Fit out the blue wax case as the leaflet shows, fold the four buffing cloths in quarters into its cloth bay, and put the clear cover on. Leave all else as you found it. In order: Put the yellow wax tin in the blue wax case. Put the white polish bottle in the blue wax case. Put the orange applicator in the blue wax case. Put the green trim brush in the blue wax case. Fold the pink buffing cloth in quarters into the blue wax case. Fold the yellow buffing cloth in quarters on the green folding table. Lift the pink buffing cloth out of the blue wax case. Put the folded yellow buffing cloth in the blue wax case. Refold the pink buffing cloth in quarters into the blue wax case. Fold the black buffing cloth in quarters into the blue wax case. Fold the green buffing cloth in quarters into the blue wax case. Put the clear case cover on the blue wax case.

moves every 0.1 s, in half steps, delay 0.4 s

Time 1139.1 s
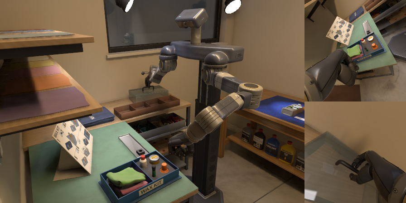C521 R482658779500600500457500590021t515528624i524563626m506565625r490540566l479539560e503609680 L527627427500600500574500433000t521456580i518453624m506456575r490460566l478461559e599575459

Rt500505500i500499499m500495500
Rt499500500m500497500
Rt500509497i499492498m500496498r500500499l500500499
Rt502521492i497486496m499491495r500500497l500500497
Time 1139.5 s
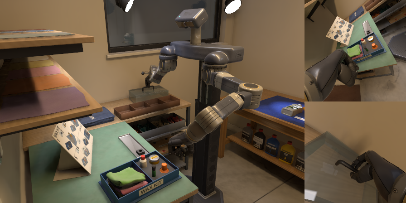C521 R482658779500600500457500590011t516533625i524558626m506559625r490540566l479539560e503609680 L527627428500600500574500433000t521456580i518453624m506456575r490460566l478461559e599575459

Rt504531486i496482493m499486492l501500497
Rt504530486m499486492r500500497
Rt504530486i497483493m499486493r500500497l501501498
Rm499486493l501500498
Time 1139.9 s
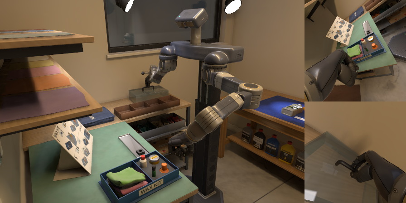C521 R482658779500600500457500590007t515535624i524556626m506557625r490540564l478539558e503609680 L527627428500600500574500433000t521456580i518453624m506456575r490460566l478461559e599575459

Rr500500497l500500498
Rr500500497l500500498
hold
Rr500501497l500501498
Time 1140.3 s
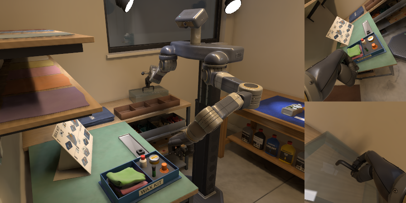C521 R482659779500600500457500590005t515536624i523556626m505557625r490540561l479540555e503609680 L527627428500600500574500433000t521456580i518453624m506456575r490460566l478461559e599575459

hold
hold
Rr499501499l500501499
R502494498
R502492498
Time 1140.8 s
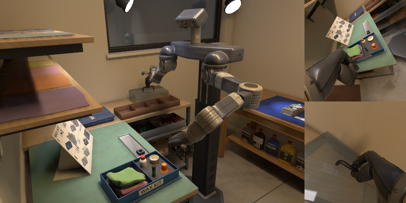C521 R482659779500600500457500590005t515536624i523556626m505557625r491541557l479541552e503609680 L527627428500600500574500433000t521456580i518453624m506456575r490460566l478461559e599575459

Rr500502499l500501499
hold
hold
R504494501
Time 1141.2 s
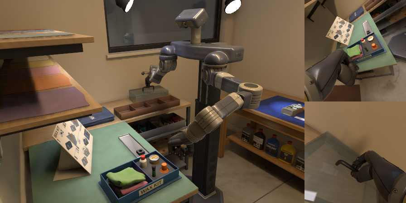C521 R482658779500600500457500590005t515536624i523556626m505557625r490542556l478542552e503610680 L527627428500600500574500433000t521456580i518453624m506456575r490460566l478461559e599575459

R504490499
R504488499
R502486498
R502480498
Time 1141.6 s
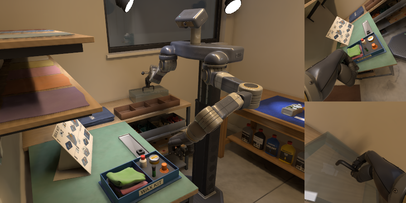C521 R482658779500600500457500590005t515536624i523556626m505557625r490543556l478542551e503609680 L527627428500600500574500433000t521456580i518453624m506456575r490460566l478461559e599575459

R502478498
R502478498
R503478496
R504476499
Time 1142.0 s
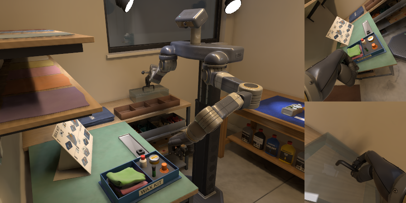C521 R482655779500600500457500590005t515536624i523556626m505557625r490543556l478542551e503609680 L527627428500600500574500433000t521456580i518453624m506456575r490460566l478461559e599575459

R504478499
R504484499
R502492498
hold
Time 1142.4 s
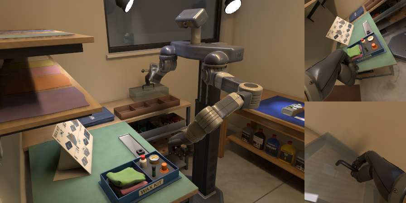C521 R482651778500600500457500590005t515536624i523556626m505557625r490543556l478542551e502609680 L527627428500600500574500433000t521456580i518453624m506456575r490460566l478461559e599575459

Rt503529486i497482492
hold
hold
hold
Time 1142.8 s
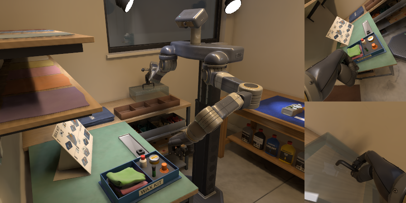C521 R482650778500600500457500590005t515536624i523556626m505557625r490543556l478542551e502609680 L527627428500600500574500433000t521456580i518453624m506456575r490460566l478461559e599575459

R504498501
hold
hold
hold
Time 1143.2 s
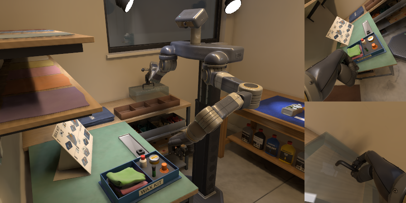C521 R482650778500600500457500590005t514536624i523555626m505557625r490543556l478542551e502609680 L527627428500600500574500433000t521456580i518453624m506456575r490460566l478461559e599575459

R501476494
R500454488e481498492
R497436473502498500500e468500486
R492430456500494500500
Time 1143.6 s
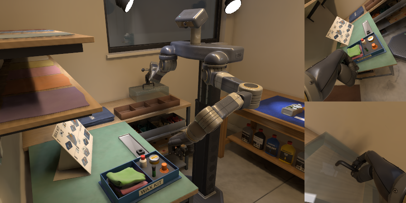C521 R482650778500600500457500590005t514536624i523555626m505557625r490543556l478542551e502609680 L527627428500600500574500433000t521456580i518453624m506456575r490460566l478461559e599575459

R485436442498490500500
R476446434498486500500
R469458429500482500500
R466470426498478500500
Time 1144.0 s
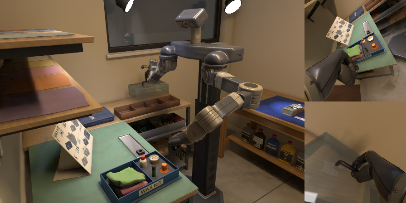C521 R481637771500600501455499589005t514536624i523555626m505557625r490543556l478542551e497610677 L527627428500600500574500433000t521456580i518453624m506456575r490460566l478461559e599574459

R460482423498476500500
R456488422498478500500
R454492424498478500500
R456494424498478500500
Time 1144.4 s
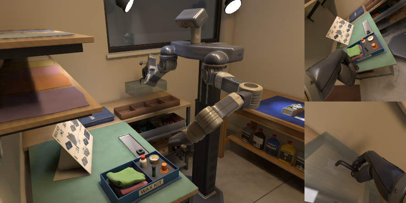C521 R473629756500600501443499582005t514536624i523555626m505557625r490543556l478542551e492615670 L527627428500600500574500433000t521456580i518453624m506456575r490460566l478461559e599574459

R456496424498476500500
R456496424498476500500e498524469
R454496424498476502500
R454498424498474502500
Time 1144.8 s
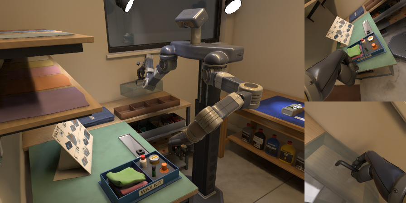C521 R463628739501600501430500572005t514536624i523555626m505557625r490543556l478542551e489621662 L527627427500600500574500433000t521456580i518453624m506456575r490460566l478461559e600574459

R454496424500474500500
R455496426500476500500
R456498424498476500500
R456498424498476500500
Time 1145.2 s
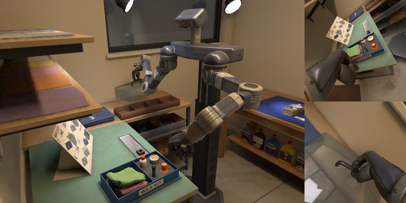C521 R454628724500600501419500559005t514536624i524555626m505557625r490543556l478542551e488626654 L527627427500600500574500433000t521456580i518453624m506456575r490460566l478461559e600575459

R456498424498476500500
R457496426500476500500
R460498423500474502500
R465498420498474502500
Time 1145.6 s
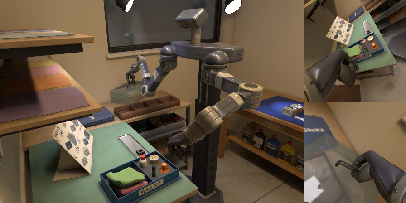C521 R442628705501600501409500541005t514536624i523555625m505557625r490543556l478542551e487629647 L527627427500600500574500433000t521456580i518453624m506456575r490460566l478461559e600575459

R469496418498474500500
R474496417500474500500
R480496417500474500500
R484498415498474500500
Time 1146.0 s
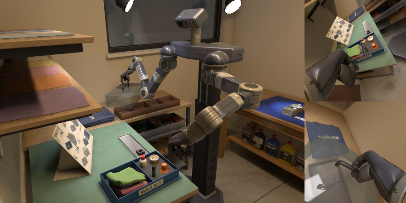C521 R434628688500600500403500523005t514536624i523555625m505557625r490543556l478542551e487631641 L527627427500600500574500433000t521456580i518453624m506456575r490460566l478461559e600575459

R488496414498472500500
R490496415500472500500t505529487
R490496415500472500500
R490496415498474500500
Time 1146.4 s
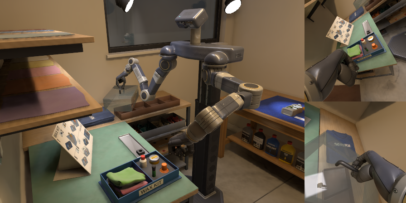C521 R429628672500600501400500506005t514536624i524555626m505557625r490543556l478542551e488633635 L527627427500600500574500433000t521456580i518453624m506456575r490460566l478461559e600575459

R491498413498474500500
R491496413500472500500
R493496413500472500500
R492496415498474500500
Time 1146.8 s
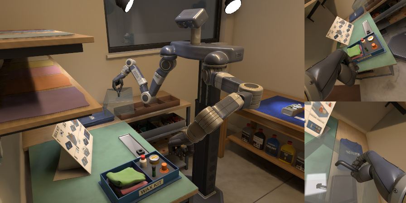C521 R426628650501600501402501483005t515536624i524555626m505557625r490543556l478542551e489635630 L527627427500600500574500433000t521456580i518453624m506456575r490460566l478461559e600575459

R492498415498474502500
R495496413498472502500
R501496413500472500500
R505496413500472500500
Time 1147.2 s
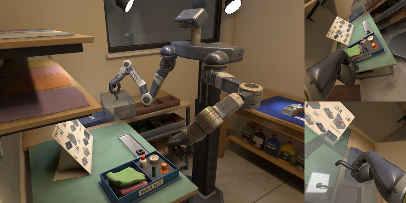C521 R424628633501600501406501465005t515536624i524555626m505557625r490543556l478542551e489636625 L527627427500600500574500433000t521456580i518453624m506456575r490460566l478461559e600575459

R512496417498472500500
R518494420498470500500
R526494420500470500500
R530494418500470500500
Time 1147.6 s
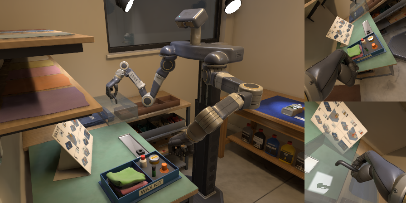C521 R424628611500600501417501444005t515536624i524555626m505557625r490543556l478542551e489636621 L527627427500600500574500433000t521456580i518453624m506456575r490460566l478461559e600575459

R534494419498470500500
R536494421498470500500
R536496423498470500500
R536496423500470500500
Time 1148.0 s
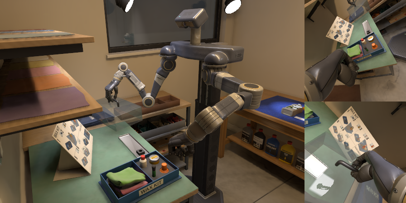C521 R430627593500600501432501427005t515536624i524555626m505557625r490543556l478542551e490636617 L527627427500600500574500433000t521456580i518453624m506456575r490460566l478461559e600575459

R536494421500470500500
R536494420498470500500
R536494421498470500500
R536494423498470500500
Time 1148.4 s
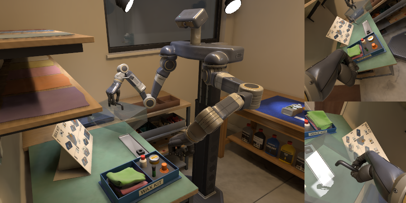C521 R437627575500600501451501413005t515536624i524555626m505557625r490543556l478542551e490636613 L527627427500600500574501433000t521456580i518453624m506456575r490460566l478461559e600575459

R536494421498470500500
R536494420500470500500
R536494420500472500500
R536496423498474500500
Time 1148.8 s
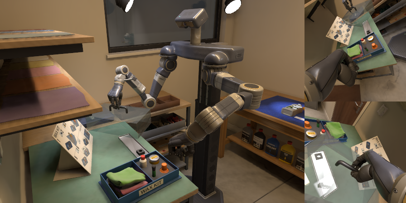C521 R444626560501600501469501405005t515536624i524555626m505557625r490543556l478542551e489635608 L527627427500600500574501433000t521456580i518453624m506456575r490460566l478461559e600575459

R536496421498472500500
R536494421498472500500
R534494421498472502500i496482492
R534496423498474502500
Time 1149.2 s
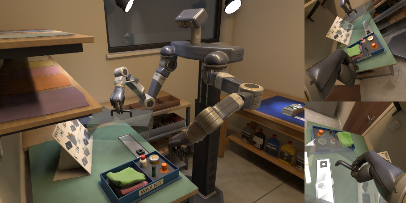C521 R452626541501600501490501400005t515536624i524555625m505557625r490543556l478542551e487632601 L527627427500600500574501433000t521456580i518453624m506456575r490460566l478461559e600575459

R534494423498474500500
R534494423498474500500
R534496423498472500500
R536496421498472500500
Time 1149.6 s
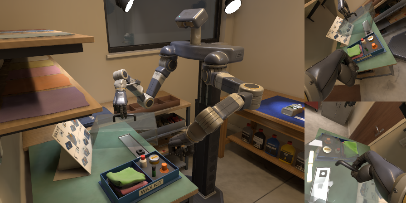C521 R459626523500600501512501401005t514536624i519556625m505556625r490543556l478542551e484627593 L527627427500600500574501433000t521456580i518453624m506456575r490460566l478461559e600574459

R536496421498476502500t501529487m501490495
R537496424498478502500
R537496424498478500500
R538496422498478500500t499529487
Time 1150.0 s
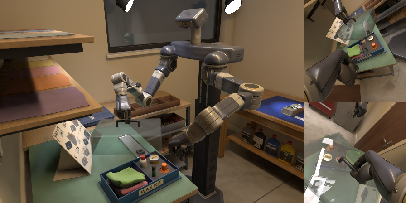C521 R466625505501600501532501405004t517536624i517556625m505554624r490543556l478542551e483620583 L527627427500600500574501433000t521456580i518453624m506456575r490460566l478461559e600574459

R538498422498478500500
R537498428498480500500
R530498443498484502500
R520496461498490502500
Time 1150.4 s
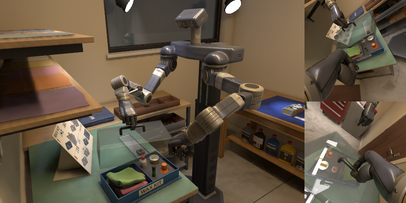C521 R475626485501600501550501413004t516536624i518556625m507555624r490543556l478542551e484610572 L527627427500600500574501433000t521456580i518453624m506456575r490460566l478461559e600574459

R511496484
R504496499498498500500
hold
Rt502529487i502482492m498488493
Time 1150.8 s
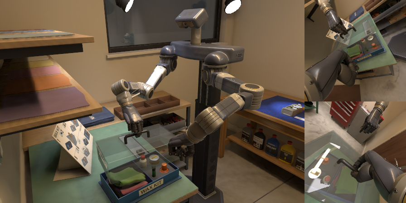C521 R481626474500600501558501419005t514536624i518555625m507555625r490543556l478542551e487599562 L528627427500600500574501433000t521456580i518453624m506456575r490460566l478461559e600574459

hold
hold
R501496506t501529487i495488495
R498496508t504529487i494492496m501485492
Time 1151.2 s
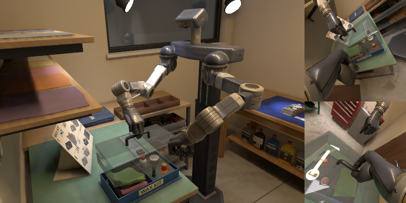C521 R481626473501600500559500419005t514536624i520555625m506556625r490543556l478542551e487598561 L527627427500600500574501433000t521456580i518453624m506456575r490460566l478461559e600574459

hold
Rt509524490i496489495m500483491
Rt509520491i496485493
Rt509520491i496483493m496484491
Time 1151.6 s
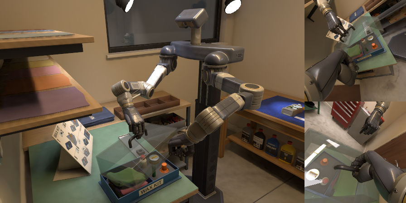C521 R481626473500600500559500419000t509540622i525552624m505557625r490543556l478542551e487598561 L527627427500600500574501433000t521456580i518453624m506456575r490460566l478461559e600574459

hold
Rt510521491m495484491
Rt511522491i494488495m495483491
hold
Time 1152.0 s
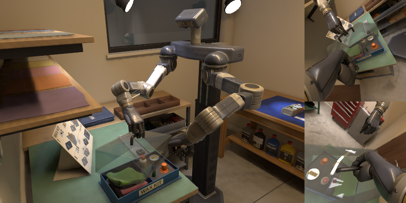C521 R481626473500600500559500419000t509543621i524552624m509555624r490543556l478542551e487598561 L527627427500600500574501433000t521456580i518453624m506456575r490460566l478461559e600574459

Rt513524489m496483490
Ri494487494
Rt513524489i494485493m497485491
Rm500487492
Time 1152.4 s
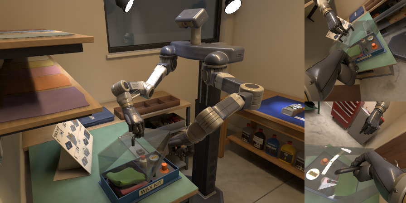C521 R481626474500600501559500419000t510542622i526550625m509554624r490543556l478542551e487598561 L527627427500600500574501433000t521456580i518453624m506456575r490460566l478461559e600574459

Ri494483492m500489493
hold
Rt512525488i496481491m501491494
hold
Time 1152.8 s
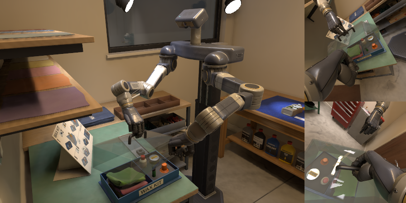C521 R481626473500600501559500419000t513541622i524553626m505551623r490543556l478542551e487598561 L527627427500600500574501433000t521456580i518453624m506456575r490460566l478461559e600574459

hold
Rt506525488i495480491m499491495
hold
hold
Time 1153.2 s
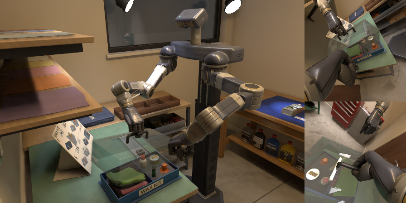C521 R481626474501600501559500419000t517542623i524553625m506549622r490543556l478542551e487598561 L527627427500600500574501433000t521456580i518453624m506456575r490460566l478461559e600574459

R501494504
hold
hold
hold
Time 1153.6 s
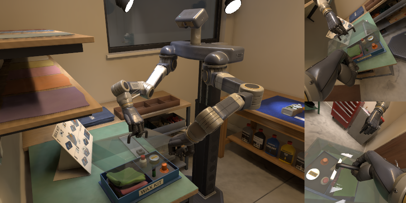C521 R481626474500600501559500419000t517541623i522553626m508549623r490543556l478542551e487598561 L527627427500600500574501433000t521456580i518453624m506456575r490460566l478461559e600574459

hold
Rt505525488i496480490
hold
hold
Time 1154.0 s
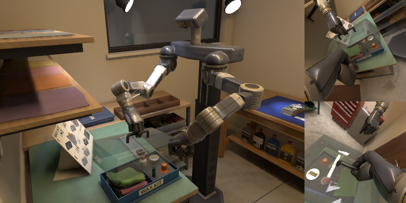C521 R481626474500600500559500419000t517541623i522553626m508548622r490543556l478542551e487598561 L527627427500600500574501433000t521456580i518453624m506456575r490460566l478461559e600574459

Rt504525488i494482491
hold
hold
Ri494484492
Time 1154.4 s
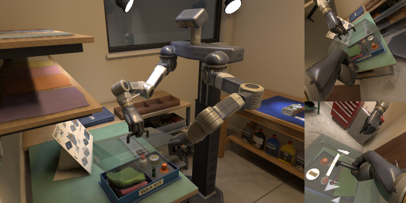C521 R481626474500600500559500419000t517541623i525551625m508549623r490543556l478542551e487598561 L527627427500600500574501433000t521456580i518453624m506456575r490460566l478461559e600574459

hold
hold
Rt505526488i496480491
hold
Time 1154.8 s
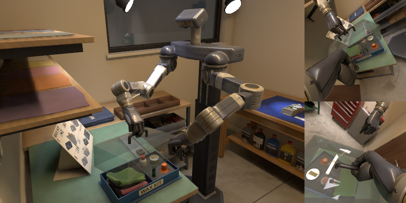C521 R481626474500600500559500419000t516542623i523552625m508549623r490543556l478542551e487598561 L527627427500600500574501433000t521456580i518453624m506456575r490460566l478461559e600574459

hold
hold
Ri494482491
hold
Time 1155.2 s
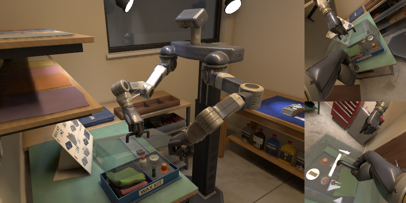C521 R481626474500600500559500419000t518541623i525552626m508548622r490543556l478542551e487598561 L527627427500600500574501433000t521456580i518453624m506456575r490460566l478461559e600574459

hold
hold
Ri495481491m497492496
hold
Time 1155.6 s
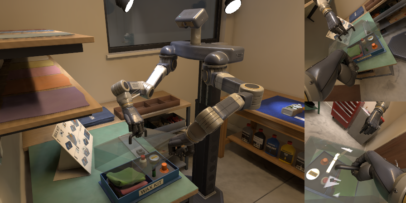C521 R481626474500600501559500419000t516541623i524551625m508549623r490543556l478542551e487598561 L527627427500600500574501433000t521456580i518453624m506456575r490460566l478461559e600574459

Rm499494497
Rm502498500
hold
Rm500495498
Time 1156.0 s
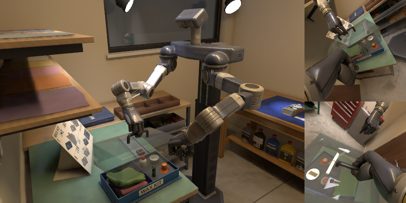C521 R481626474500600500559500419000t516542623i524551625m503548622r490543556l478542551e487598561 L527627427500600500574501433000t521456580i518453624m506456575r490460566l478461559e600574459

Rm500492495
hold
hold
hold
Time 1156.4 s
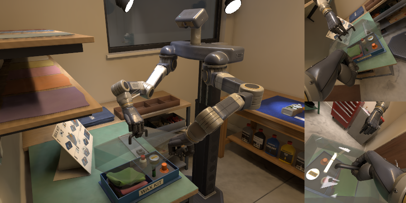C521 R481626474500600500559500419000t516542623i525551625m505550624r490543556l478542551e487598561 L527627427500600500574501433000t521456580i518453624m506456575r490460566l478461559e600574459

hold
hold
hold
hold
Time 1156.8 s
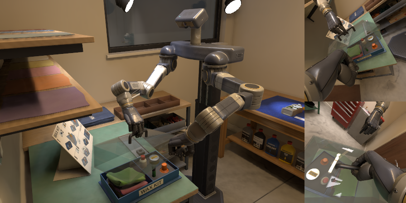C521 R481626474500600500559500419000t516542623i525551625m507549623r490543556l478542551e487598561 L527627427500600500574501433000t521456580i518453624m506456575r490460566l478461559e600574459

hold
hold
hold
hold
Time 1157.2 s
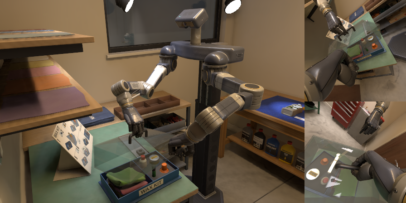C521 R481626474500600500559500419000t516542623i525551625m507549623r490543556l478542551e487598561 L527627427500600500574501433000t521456580i518453624m506456575r490460566l478461559e600574459

Rt504525488i493480490
hold
hold
hold
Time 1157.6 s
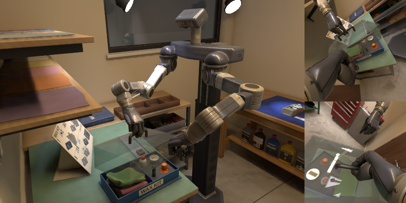C521 R481626474500600501559500419000t516542623i525551625m507549623r490543556l478542551e487598561 L527627427500600500574501433000t521456580i518453624m506456575r490460566l478461559e600574459

hold
hold
hold
hold
